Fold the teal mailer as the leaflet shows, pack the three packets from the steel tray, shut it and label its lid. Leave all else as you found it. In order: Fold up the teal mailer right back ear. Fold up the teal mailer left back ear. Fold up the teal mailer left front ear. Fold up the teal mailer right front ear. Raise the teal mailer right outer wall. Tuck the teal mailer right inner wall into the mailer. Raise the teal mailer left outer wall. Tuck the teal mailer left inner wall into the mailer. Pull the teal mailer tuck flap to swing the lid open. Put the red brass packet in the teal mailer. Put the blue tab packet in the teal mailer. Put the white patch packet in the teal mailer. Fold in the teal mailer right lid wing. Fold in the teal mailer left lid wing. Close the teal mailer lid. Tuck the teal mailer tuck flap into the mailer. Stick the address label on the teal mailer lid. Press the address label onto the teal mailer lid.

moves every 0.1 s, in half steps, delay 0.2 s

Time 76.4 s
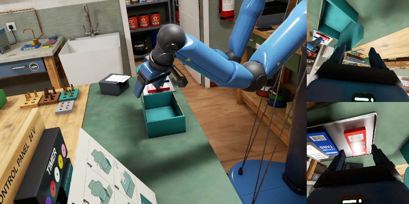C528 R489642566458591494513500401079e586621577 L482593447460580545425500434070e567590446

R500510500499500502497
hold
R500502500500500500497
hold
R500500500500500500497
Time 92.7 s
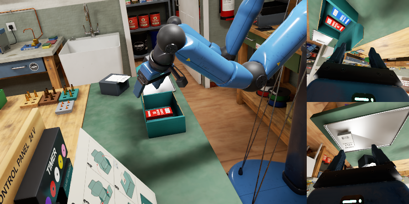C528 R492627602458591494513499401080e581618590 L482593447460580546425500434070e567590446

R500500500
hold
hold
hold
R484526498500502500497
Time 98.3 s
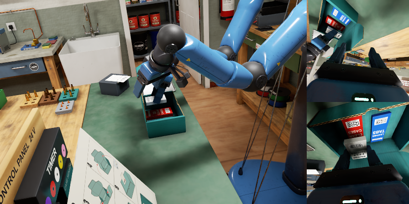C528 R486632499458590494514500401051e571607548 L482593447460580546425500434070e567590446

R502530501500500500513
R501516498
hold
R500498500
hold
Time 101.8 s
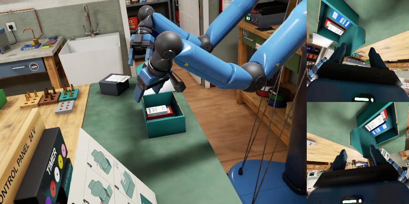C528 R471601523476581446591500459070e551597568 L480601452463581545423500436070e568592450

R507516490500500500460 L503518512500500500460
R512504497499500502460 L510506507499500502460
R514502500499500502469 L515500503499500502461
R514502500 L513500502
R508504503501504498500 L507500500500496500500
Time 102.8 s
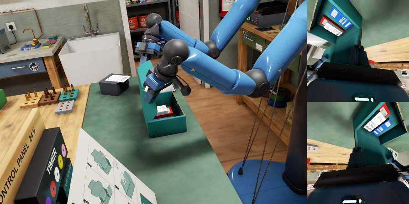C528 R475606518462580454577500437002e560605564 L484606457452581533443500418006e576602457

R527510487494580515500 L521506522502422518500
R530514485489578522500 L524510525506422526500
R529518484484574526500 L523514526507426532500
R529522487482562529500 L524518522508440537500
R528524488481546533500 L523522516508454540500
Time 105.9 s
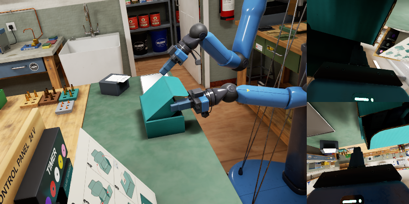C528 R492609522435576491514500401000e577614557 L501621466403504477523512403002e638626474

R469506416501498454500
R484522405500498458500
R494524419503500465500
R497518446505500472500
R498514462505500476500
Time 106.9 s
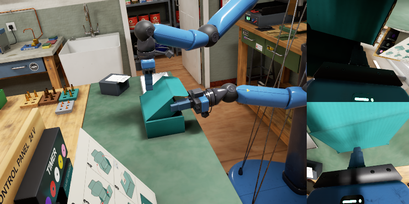C528 R482614490499600500514500401000e546570533 L501621466403504477523512403002e638626474

R515520503500500500500
hold
R500502500
R500502500
hold
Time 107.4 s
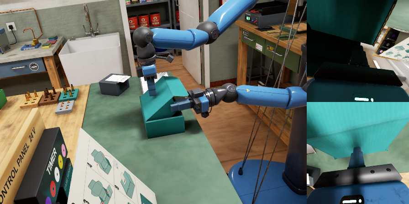C528 R485618489503600500513500401000e548573534 L501621466403504477523512403002e638626474

hold
L498504499501500498516
hold
hold
hold
hold
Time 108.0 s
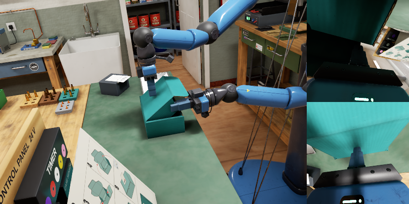C528 R485618489503600500513500401000e548573534 L501622466403504477523512403016e638626474

hold
L504502501496502499500
L513500499491506499500
R503502500 L530498497487508493500
R507506500500498500500 L552494500487510488500
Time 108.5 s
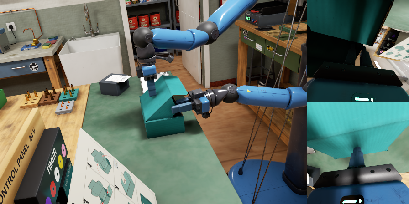C528 R485618489503600500513500401000e548573534 L502622465402504479521509403018e639625474

R510508500 L569494507490514483482
R510510500500498500500 L578498512495518479500
R507508500 L578498519499520477500
R504506501 L561482539500522476500
L539468560500520476500
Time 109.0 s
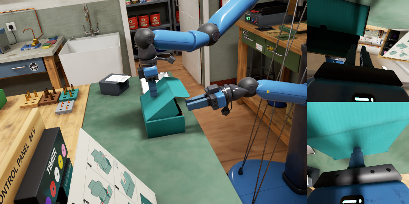C528 R486619489503600500515500401000e549575534 L521621468402520493507500400018e657623475

R502504501501500498500 L510468576501516481500
L483474582501512488500
L462482584500506493500
L456490575
L473496545
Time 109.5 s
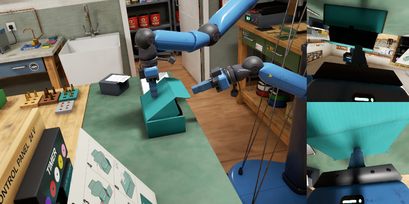C528 R487620489503600500515500401000e549575534 L522614488406535505494500400000e649624472

L492500514
hold
hold
hold
hold
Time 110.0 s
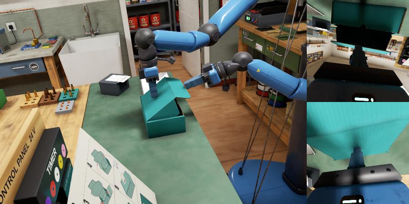C528 R487620489503600500515500401000e549575534 L518614493406535505494500400000e644625472

hold
L500500497
hold
L500500500
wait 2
L500492500
L501484498
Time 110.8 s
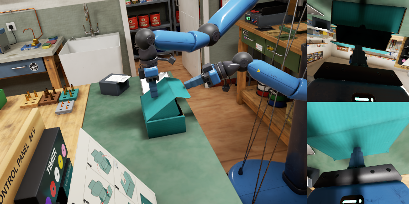C528 R487620489503600500515500401000e549575534 L518614493406535505494500400000e644625472

L492488497
L478500496
L477520498
L487542498500502500500
L487544498
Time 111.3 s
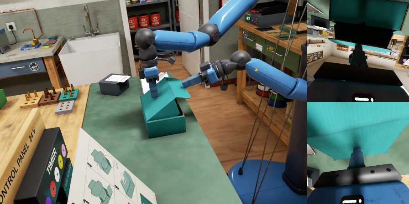C528 R487620489504600500515500401000e549575534 L515614493406535505494500400000e641625473

L475538497
L466526496
L464518496
L468510497
L480504498
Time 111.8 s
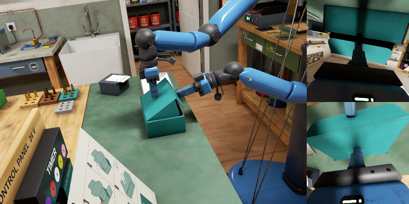C528 R487620489503600500515500401000e549575534 L508623491406535506493500400000e638626474

R506506499500500503500 L493504500
R513512502499502509500 L503510500
R518520503497502510500 L503508500
R519524501499500512500
R516528502499500512500 L496496499
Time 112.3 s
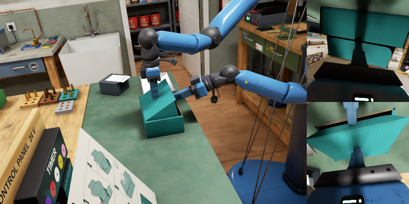C528 R488621489497600499514499401000e552582535 L506625491407536506493500400000e637626474

R516532502500500510500 L496498499
R513532502500500507500 L504496501
R510528503 L519492504
L539486501
L556482494
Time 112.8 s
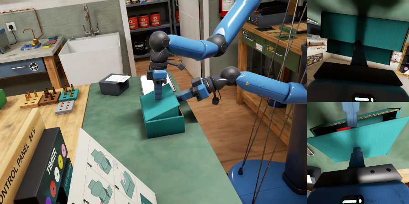C528 R490624489487599498514500401000e558590537 L509627492407536506493500400000e639625474

R503512500499500504500 L549488491
R504518501499500509500 L522494496
R504524501499500512500
R502524501498500513500
R502520501497500510500
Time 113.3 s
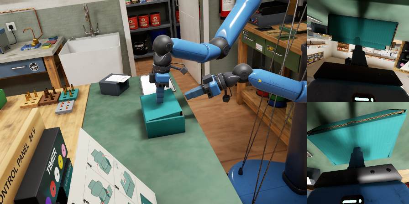C528 R491628489482598497514500401000e562594538 L518624490406535506493500400000e648625472

R502514501500500507500 L500500500
R500510500501500506500
hold
hold
hold
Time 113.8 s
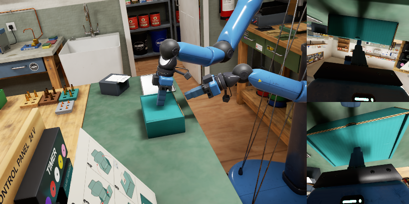C528 R491630489475597496514500401000e565598539 L518624490406535506493500400000e648624472

hold
R496472529499500509530 L507494456
R492438563498500520500 L516486413
R485436586500498534500 L521482402
R482452598506494546500 L519476408
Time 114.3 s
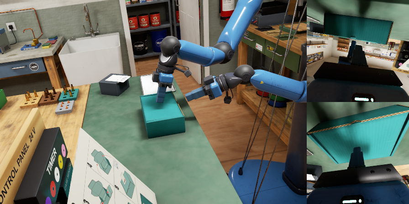C528 R490624496468594495514500401000e567602543 L519623481407535506493500400000e651624474

R471472605529482548500 L504454429
R461488610557472544500 L484438457500502497500
R454498609570470543500 L455458495497516483500
R452500608573470542500 L431486527496530468500
R452500608571470541500 L424496541495536459500
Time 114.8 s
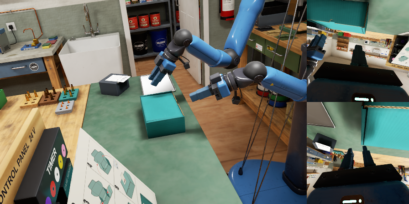C528 R482617524431571513526541413030e579614556 L517612466409540511487500401000e639625476

R452500611570468543500 L427496544495538459500
R454500612572468544500 L430496543495538459500
R456498609572470544500 L431496544495538459500
R457498605569470542500 L432494540495536462500
R460500597564472538500 L434496537495534462500
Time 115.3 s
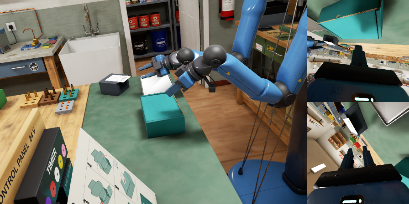C528 R468617555405524522516593468030e595623572 L496611478440571537454507412000e595617467

R477504563543480526500 L438496535496532465500
R494504523517492510500 L441496534495530469500
L451496527496524475500
L476496513498514486500
hold
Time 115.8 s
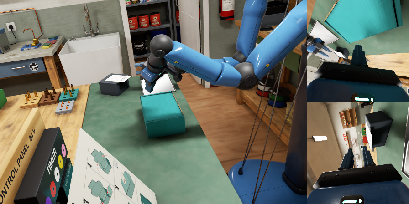C528 R462618568401500511500600500030e599624577 L479610487477586546434521428000e565593467

hold
L500500500502498501500
hold
L500502500
hold
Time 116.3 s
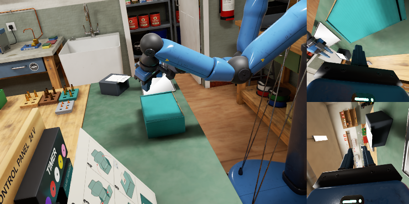C528 R463617568401500511500600500030e599624577 L479610488479586547433523429000e563592467

hold
R502498501
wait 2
R492522501
R480546503
R475552504
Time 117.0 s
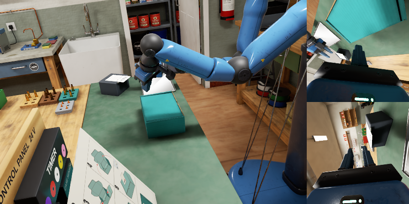C528 R462618568401500511500600500030e599624577 L479610487479586547433523429000e564592467

R472546505
R462530505
R454518506
R459508505
R470502503500500500470
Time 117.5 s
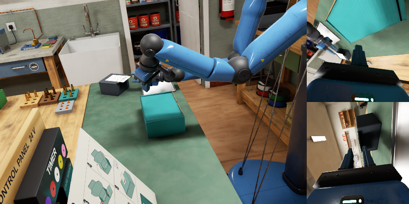C528 R454629570401500511500600500030e589622576 L479610487479586547433523429000e564592467

R483500503
R493500503
hold
R500498500
R503494500
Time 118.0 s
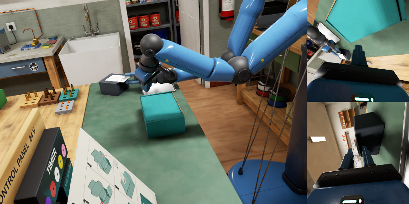C528 R448630570401500511500600500017e584620576 L479610487479586547433523429000e564592467

R506484499
R518462496
R531438495
R536430491
R546440474500496500500
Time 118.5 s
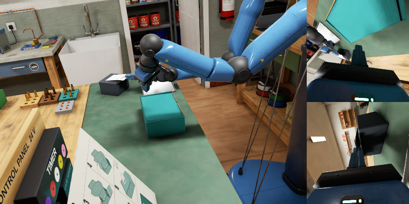C528 R450624570401500512500600500000e588621576 L479610488479586547433523429000e564592467

R558454450500490500500
R560474427500482500500
R558488406500478500500
R556496398500476500500
R555498399502476501500
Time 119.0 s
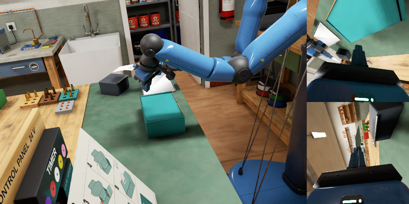C528 R464612557400500502500600500000e601624576 L479610488479586547433523429000e564592467

R555498399502476501500
R555498396500476500500
R555500396500474500500
R556502398499474502500
R559510400499476502500
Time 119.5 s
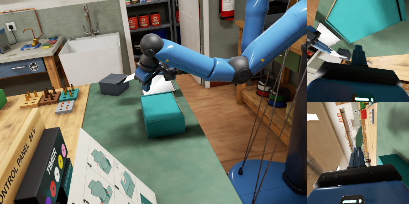C528 R480611528402500479500600501000e608625577 L479610488479586547433523429000e564592467

R562516404500476500500
R563522405500474500500
R560524413500476500500
R538516446500486500500
hold
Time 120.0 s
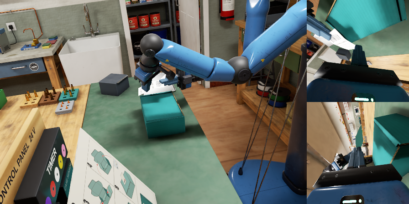C528 R497615501410500457500600500000e611625577 L479610487479586547433523429000e564592467

hold
hold
R500500500
R500504500501500498500 L502504501
R500522500503500490500 L508530513
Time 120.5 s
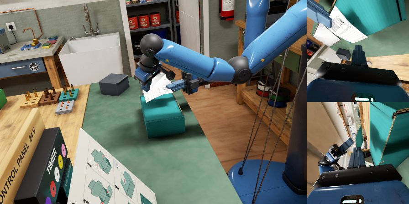C528 R500617497411500454500600500000e612625577 L479610488479586547433523429000e564592467

R500540500501500481500 L511560525
R500538500501500478500 L510572527
R500528500502500480500 L508572520
R500514500502500487500 L504556508
R500504500501500496514 L502534501
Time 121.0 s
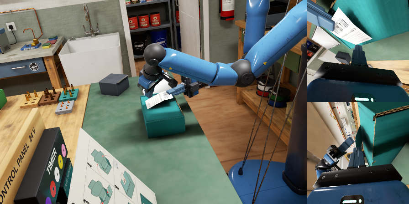C528 R500624497412513454514599501000e611625577 L481623492480586547433523429000e569598470

L500516500
hold
L500508500
hold
hold
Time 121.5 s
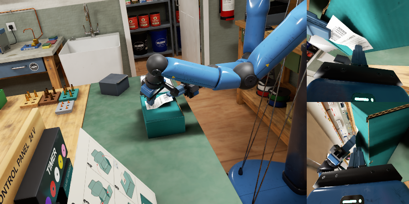C528 R500625497413516454517598502013e611625576 L481629493479586547433522429000e570599470

hold
hold
R502500501
R513500507
R527498514
R541494522
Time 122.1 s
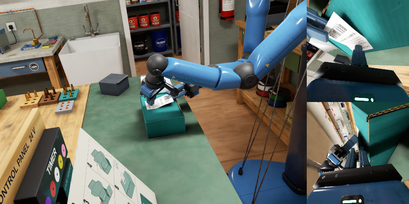C528 R501625497413516454517598502014e612625577 L481629493479586547433522429000e570599470

R551492529497502498536 L503506500
R540486536480512486500 L509496501
R521478542463524476500 L519486501
R507478545455532473500 L538486505
R502480548454534472500 L554496507
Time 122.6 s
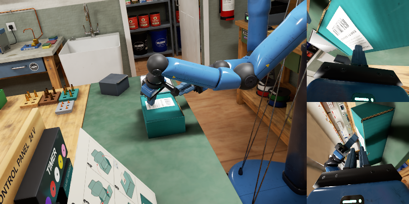C528 R512623505411518458524597491027e620625585 L482628493479586547433522429000e572601471

R497482552454532472500 L538512505
R493484551454532472500 L513520502
R489486553454532472500 L502516501
R487486552454532472500 L500506500
R487486552455532470500 L509496501
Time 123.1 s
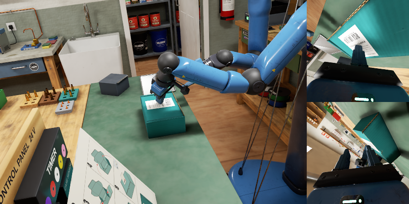C528 R511617519407529476537572442050e621625585 L491629494479586547433522429000e578606471

R488486551455530470500 L520486502
R490486552454530472500 L541486508
R492486553454532472500 L556496508
R492486553455532470500 L538512505
R492486549458530473500 L512522501
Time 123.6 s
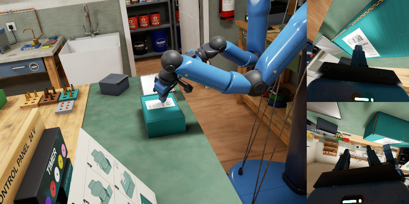C528 R508614534413547487529527408050e616626581 L497627495479586547433523429000e584610472

R495492528474518484500 L500518500
L497504500
L497484500
L500462493499496502540
L513452455495476507540
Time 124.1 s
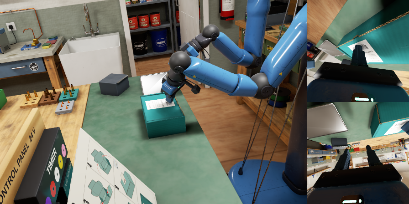C528 R507611542419557488514500401050e611626579 L501629496479586547433523429000e585611472

L526456415491452513540
R503498500500500500500 L533458398490442517540
L533458396490442517532
L530460396490442517500
L527462397489440519500
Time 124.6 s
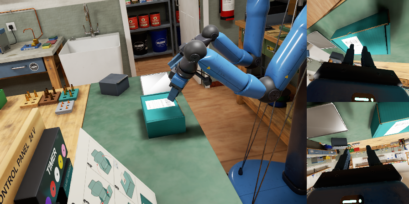C528 R507611542419557488514500401050e611626578 L506617477456585529461512409040e595617469

L527462397489440519500
L529464405490444515500
L519476440493466510500
hold
L500500497
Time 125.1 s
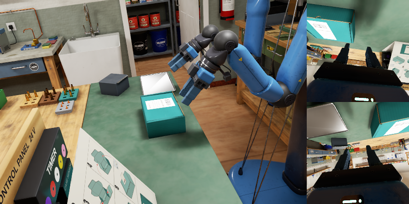C528 R507611542419557488514500401050e611626579 L514607451437577493512500401050e604620467

hold
hold
hold
hold
hold
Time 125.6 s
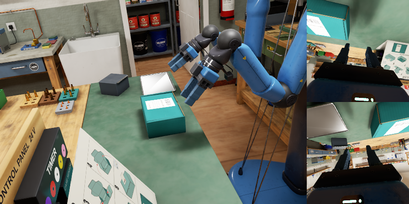C528 R506611542419557488514500401050e611626579 L514607450437577491513500401050e604620467

hold
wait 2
L500498500500498500500
hold
hold
L501500498
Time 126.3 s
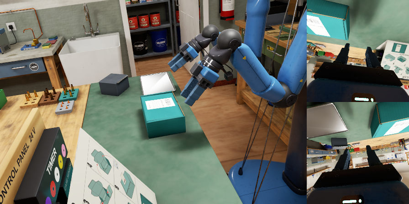C528 R507611542419557488514500401050e611626579 L514607450437577491514500401050e604620467

hold
hold
hold
hold
hold
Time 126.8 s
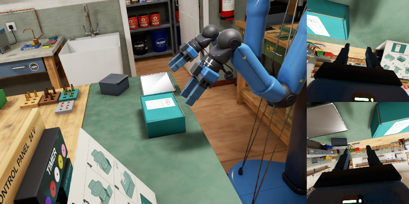C528 R507611542419557488514500401050e611626579 L514607450437577491514500401050e604620467

done
